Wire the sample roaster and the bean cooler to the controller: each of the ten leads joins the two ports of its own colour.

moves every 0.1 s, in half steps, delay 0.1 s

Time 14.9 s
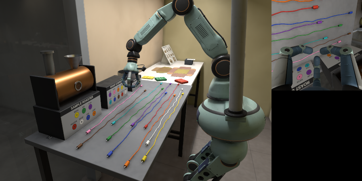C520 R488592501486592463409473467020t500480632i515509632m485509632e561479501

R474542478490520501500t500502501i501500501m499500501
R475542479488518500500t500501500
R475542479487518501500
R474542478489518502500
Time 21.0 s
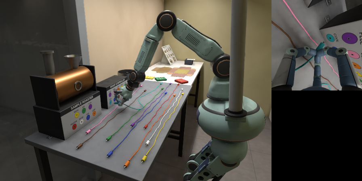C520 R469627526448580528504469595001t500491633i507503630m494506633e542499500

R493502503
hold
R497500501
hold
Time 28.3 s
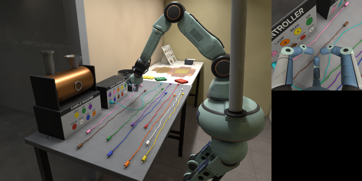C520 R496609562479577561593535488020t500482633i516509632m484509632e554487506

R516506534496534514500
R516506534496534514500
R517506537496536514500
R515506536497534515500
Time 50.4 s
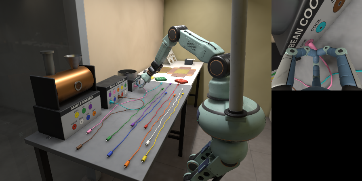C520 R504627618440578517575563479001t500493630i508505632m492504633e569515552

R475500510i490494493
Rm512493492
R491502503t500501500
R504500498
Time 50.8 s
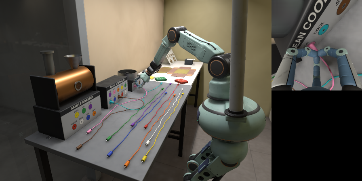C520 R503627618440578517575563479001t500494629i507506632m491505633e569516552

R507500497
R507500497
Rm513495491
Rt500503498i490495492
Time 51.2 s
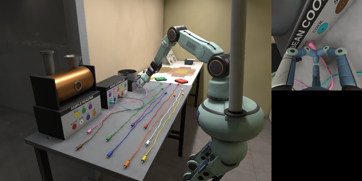C520 R504627618439578518575563479001t500492630i508503633m491502634e569515552

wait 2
Rt500502498i491496493m511497492
Rt500498500i498500496m504501495
Rt500492502i505504499m496506498
Rt500491502i508506500m493507499
R503498499t500493502i508506501m492507500
Ri505503501
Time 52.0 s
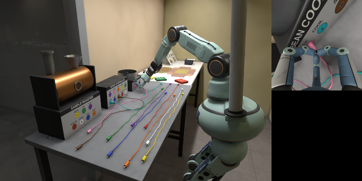C520 R504627617440578518575563479014t500484632i513507632m487507632e569515552

Rm498501500
hold
hold
Rm501500501
R507492497
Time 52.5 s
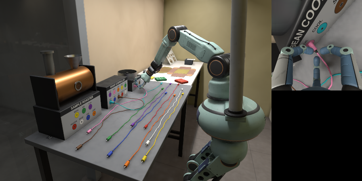C520 R504627617440578518575563479020t500482633i516509632m484509632e569515552

R519476493500502500500
R531460489505506496500
R541448484515510488500
R546442477522510481500
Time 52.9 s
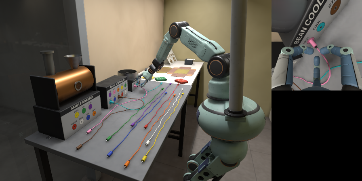C520 R510619616443579524576561479020t500482633i516509632m485509633e572505548

R551444469523510475500
R558454461521510468500
R561466456517508466500
R562480452516506465500
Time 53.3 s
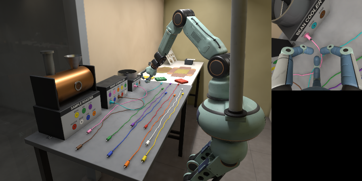C520 R523609609462584540586547483020t500482633i516509633m485509633e574489535

R561494449514504464500
R561504446512502463500
R561512446509502463500
R558518447508500462500
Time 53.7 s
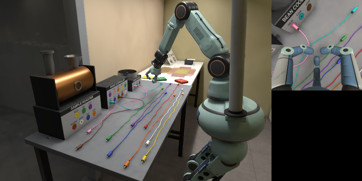C520 R536608598485586549595525484020t500482633i516509633m485509633e574482526

R553524451506500461500
R549526458503500459500
R545530463500500460500
R541534469498498463500
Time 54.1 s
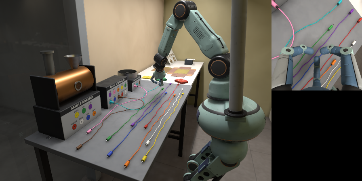C520 R548613589510586551599498485020t500482633i516509633m485509633e570483523

R540538475498500463500
R530536486497502467500
R519532496497502475500
R511522502498500484500
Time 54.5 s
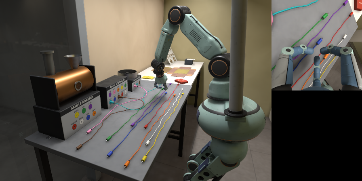C520 R555621586529582549596475485020t500482633i516509633m485509633e563490526

R504514500498500492500
R503506499
hold
hold
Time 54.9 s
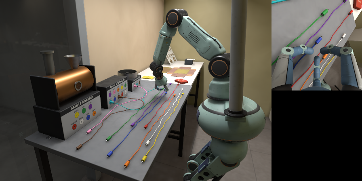C520 R556622586533581549595471485020t500482633i516509633m485509633e561492527

hold
R512522518
R525546535500502500500
R525552535
R518546524
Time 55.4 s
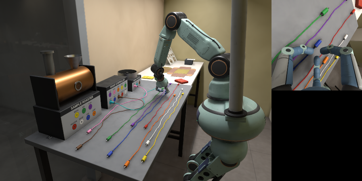C520 R560630591533581548594471484020t500482633i516509633m485509633e561498533

R510534511
R502522504t500505500i496498500m505497500
R500512500
R502508501t500504500i496498500
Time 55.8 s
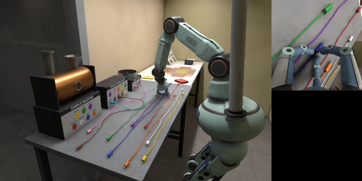C520 R561635592533581548594471484013t500486632i514508633m488508633e560502536

R502508501t500504501i496497500m504496500
Rt500504501i499500500m504497500
Rt500499500i500500501m504497499
Rt500501499i498498499m502498498
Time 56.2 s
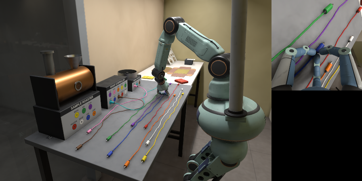C520 R561635592533581549595471484009t500489633i514508633m492506633e560503536

Rt500503498i494496497m505496496
hold
R502504501
R500486500
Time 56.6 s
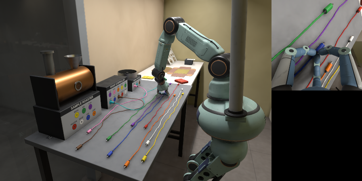C520 R561635593533581549594471484006t500489632i512507631m493505633e560503536

R494462501500496500500
R481438500501484498500t500504498i497498499m505496496
R467428496501470498500t500504497i498499499m506496495
R451434487500464500500t500505497i498499499m506495495
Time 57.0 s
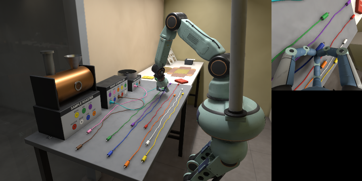C520 R557624593527581553596471496002t500490632i508504629m493505633e563493530

R437446476500462500500i498499499
R430460465500462500500
R427472455502462501500
R426482448502462501500
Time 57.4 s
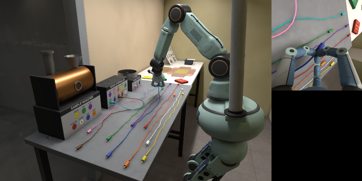C520 R542614585511580558593471523002t500490632i507504629m493506633e564486521

R429488445500462500500
R432492440500460500500
R432496440502460501500
R433500438500460500500
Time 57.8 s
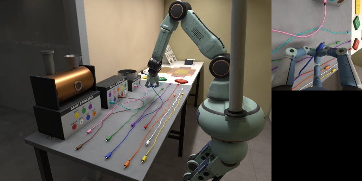C520 R528612575496580560584470545002t500490632i507504629m493506633e562484515

R433504438500460500500i498499499
R437506438500462500500t500505497i497499499m507494495
R436508437499462502500i498499499m506495495
R433510438499462502500
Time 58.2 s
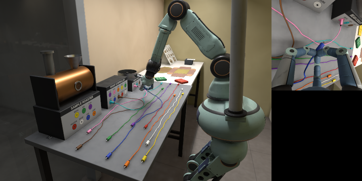C520 R512613559477580556565470570002t500490632i507504630m493506633e559483508

R432514440502460501500i497498498m507494494
R432516442502460501500t500506496i496498497m508493493
R432518447500462500500t500507496i495498497m509492492
R430524453500462500500
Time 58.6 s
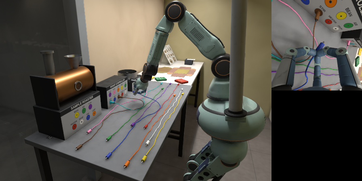C520 R497617546462579548543469585001t500491632i507503629m494506633e553487504

R424530459499460502500
R424536470499460502500i495498497
R427536484502462501500
R443532497502470501500
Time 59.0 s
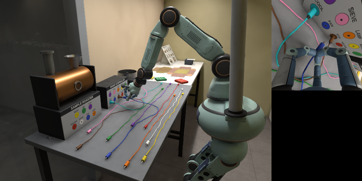C520 R480624539450579535517469594001t500491632i507503630m494506633e546495505

R462522507499478502500
R477512509499488502500
R488502507t500506496i496499498m508493493
R496500502t500505497i498499499m507493495
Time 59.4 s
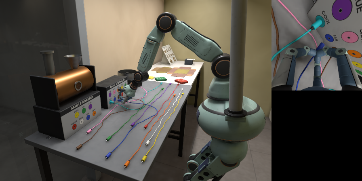C520 R474627540446579530507469595001t500491632i507503630m494506633e544499508

R499500502
R499500502
Ri497499498
hold
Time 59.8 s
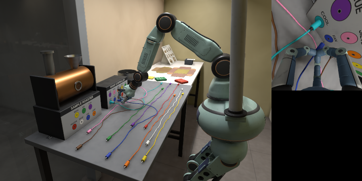C520 R474627540446579530507469595001t500491633i507503630m494506634e544499508

hold
R488496504500510500500
R478494508500518500500
R481496507500514500500
R487498506
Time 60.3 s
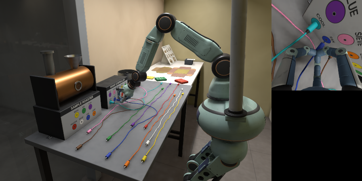C520 R471626541449579534515469594001t500491633i507503630m494506634e543500507

R490500505
R490500505
R484500506
R479498510501500503500t500506496i496499498m508493493
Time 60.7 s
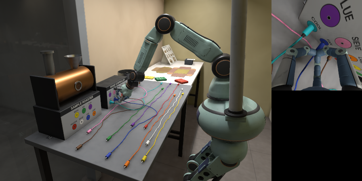C520 R469626542449579535516469594001t500491633i507503630m494506634e542501507

R478498512t500507496i495498497m509493492
R479500510t500508495m510492491
R479500510
Ri495498497
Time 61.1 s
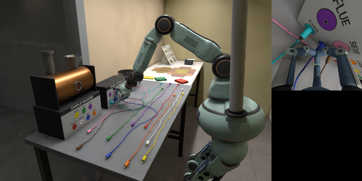C520 R468627543449579534516469594001t500490632i506503629m493506633e542502507

R488498507
R496498502
R500500500
R503500499
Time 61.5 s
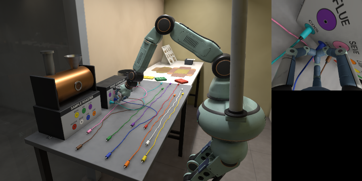C520 R468626543448578535516469594001t500490632i506503630m493506633e542501507

R503500499
Rt500506496i496499498m509493493
Rt500505497i497499499m508493494
Ri497499498
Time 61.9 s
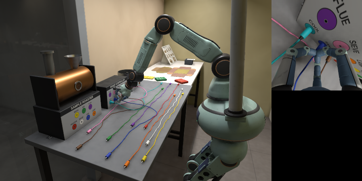C520 R468626542448578535516469594001t500491633i506503630m493506634e542501507

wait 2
Ri498500498m506494494
Rt500499498i502502500m500498496
Rt500493499i507505502m493502498
Rt500491500i508506502m491503499
Ri507504502m491503501
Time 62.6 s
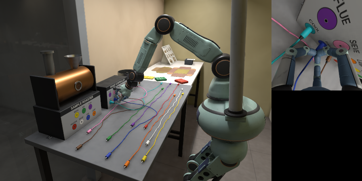C520 R468626542448578535516469594005t500489632i509505631m492506632e542501507

Rm495502501
Rm498501500
hold
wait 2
R507490497
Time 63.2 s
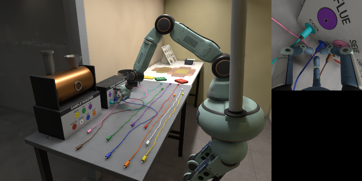C520 R468626542448578535516469594020t500482633i515509632m484509632e542501507

R516476489500498500500
R524458477500492496500
R530440465500482488500
R526436452500472486500
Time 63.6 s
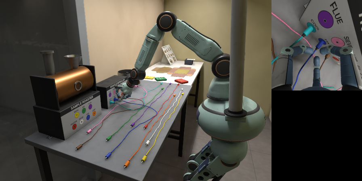C520 R472620539448579533512468594020t500482633i516509632m484509632e548492504

R513444442499466487500
R501458436498464489500
R487474435498464489500
R478484434499464490500
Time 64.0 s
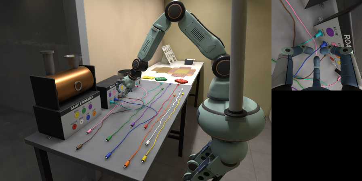C520 R474609526449584520485469594020t500482633i516509632m484509632e554484499

R471490434498464492500
R468494435498464492500
R467498433497464493500
R464500434499464494500
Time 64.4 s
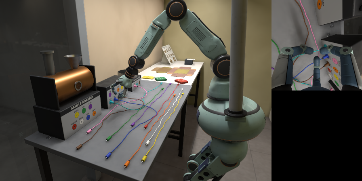C520 R469608511451587506459471586020t500482633i516509632m484509632e553485496

R465504437498462496500
R463508438496462495500
R462508440497464498500
R463512438497464498500
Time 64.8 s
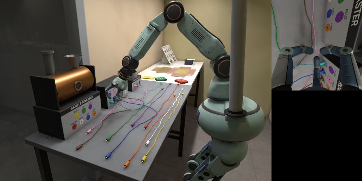C520 R461609497455589492436474572020t500482633i516509632m484509632e548489494

R463512438496462500500
R462514440494462501500
R463516443492464505500
R465520444491464506500
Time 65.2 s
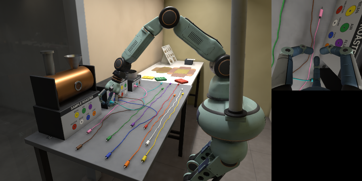C520 R454612483460589477418476552020t500482633i516509632m484509632e541497492

R465522447493464507500
R465524447492466509500
R467528448491466511500
R472530458491470511500
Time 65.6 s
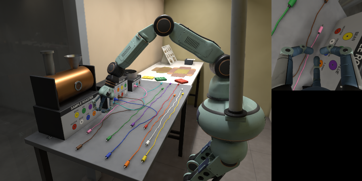C520 R447617471463585462408474531020t500482633i516509632m484509632e534507490

R480528473493478507500
R486520484495486504500
R494510491496494502500
R498504496
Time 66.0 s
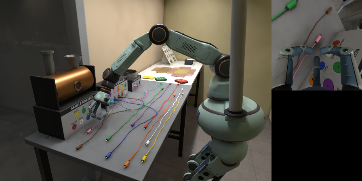C520 R443622465466581453406471518020t500482633i516509632m484509632e531514490

R500502500499500502500
hold
hold
hold
